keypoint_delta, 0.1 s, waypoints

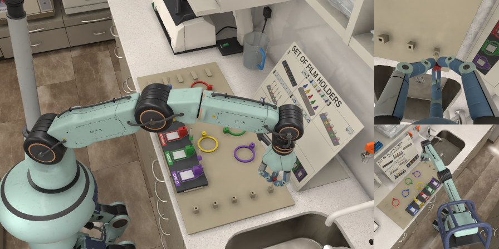R 253 1005 694, 0 100 0, 100 0 4, 8, tips 0 -10 146, 11 4 146, -12 6 147. Base. Camera 1086, -1 74 68, 100 1 0

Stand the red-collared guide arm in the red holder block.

R500485500507499500491499500t500507497i488496494m512494494 B500500500
